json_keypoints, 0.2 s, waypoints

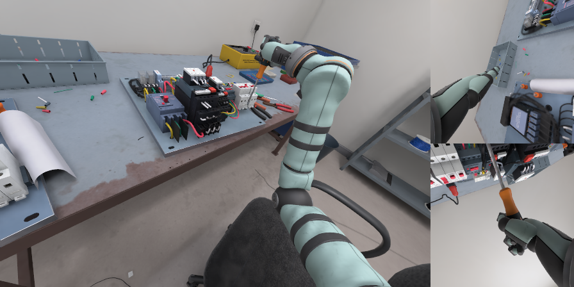R 727 -402 280, 82 -48 32, 54 82 -16, 0, tips 48 71 64, 19 35 56, 2 32 57. L 676 210 234, -4 27 -96, -98 15 8, 24, tips 47 -87 63, 22 -121 81, 4 -126 89. Base. Head -28 15. Camera 347 -44 316, 61 -45 -65, -41 -88 24
{"right": {"points": [629.1, -344.3, 241.5, 721.8, -409.9, 281.4, 732.7, -393.5, 278.3], "thumb": [48.1, 71.4, 63.9], "index": [19.3, 34.7, 55.6], "middle": [2.1, 31.6, 57.1]}, "left": {"points": [681.1, 177.5, 349.5, 654.8, 213.2, 235.8, 697.9, 206.5, 232.2], "thumb": [46.9, -87.0, 62.9], "index": [22.2, -120.6, 81.2], "middle": [3.9, -126.1, 89.2]}, "base": [0.0, 0.0, 0.000], "head": [-0.490, 0.262]}

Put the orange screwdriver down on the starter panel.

{"right": {"points": [629.2, -344.2, 241.2, 722.0, -409.9, 280.9, 732.9, -393.4, 277.8], "thumb": [75.1, 36.4, 79.9], "index": [18.8, 38.1, 50.1], "middle": [2.3, 36.6, 51.7]}, "left": {"points": [681.4, 177.7, 348.9, 654.8, 213.4, 235.3, 698.3, 206.6, 231.6], "thumb": [47.4, -87.1, 62.8], "index": [22.1, -120.5, 80.8], "middle": [3.7, -129.1, 84.9]}, "head": [-0.489, 0.264]}
